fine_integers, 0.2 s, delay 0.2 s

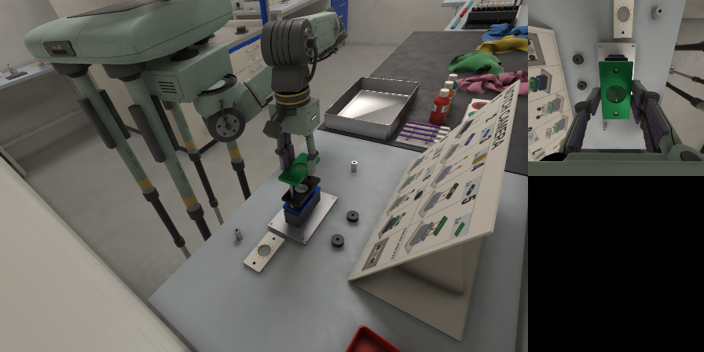R 515 -114 167, 0 0 -100, -99 14 -1, 47. Base. Camera 722 -529 532, -46 62 -64, 86 48 -16
51542,-11446,16683,-20569,23729,-87,4724,0,0,0

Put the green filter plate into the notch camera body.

51534,-11449,15919,-20570,23728,-87,3843,-9,3,-1
